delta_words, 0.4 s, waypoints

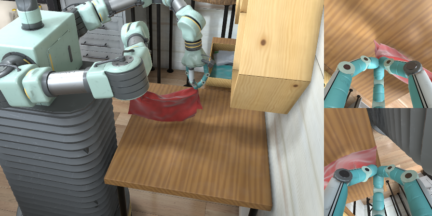R -117 671 974, -14 98 15, -57 -21 80, 0, tips 0 -9 145, 5 4 144, -6 5 143. L 132 671 999, 13 99 -9, -41 -3 -91, 0, tips 0 9 145, 6 -3 144, -8 -3 145. Base. Camera 846, 0 62 79, 100 0 0

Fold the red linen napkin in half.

R right 1 down 1 away 27 tipaway 2 cw 1t500510495i489493493m510493494 L right 2 away 22 tipaway 1 cw 1t500492496i489506493m514507491 B500500500
